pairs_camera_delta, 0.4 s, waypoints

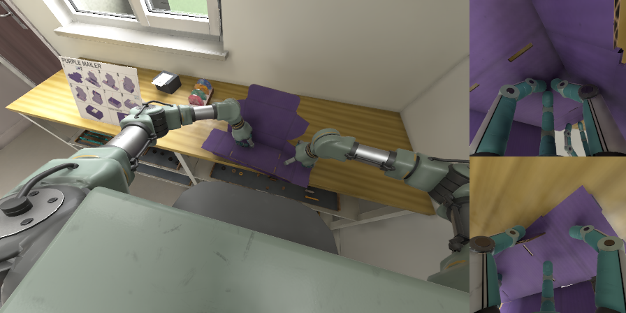R 279 11 719, -4 21 98, -11 97 -22, 74, tips 0 -46 147, 39 22 147, -38 22 147. L 71 -60 784, 38 50 78, 40 -85 35, 10, tips 0 15 147, 10 -5 144, -12 -7 147. Base. Head 15 59. Camera 660, 0 -51 -86

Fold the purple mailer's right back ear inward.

R: position x=-65 y=+9 z=-13 rotation rx=-4.2 ry=+0.6 rz=+11.2 grip=-1 thumb thumb_x=+0 thumb_y=+1 thumb_z=+0 index index_x=-1 index_y=+0 index_z=+0 middle middle_x=+0 middle_y=+0 middle_z=+0 | L: position x=-3 y=+9 z=+11 rotation rx=-0.4 ry=-0.4 rz=+0.3 grip=+28 thumb thumb_x=+0 thumb_y=+0 thumb_z=+0 index index_x=+39 index_y=-16 index_z=+9 middle middle_x=+0 middle_y=+0 middle_z=+0 | base forward=+0 left=+0 turn_left=+0.0 | head pan=-0.1 tilt=+0.0
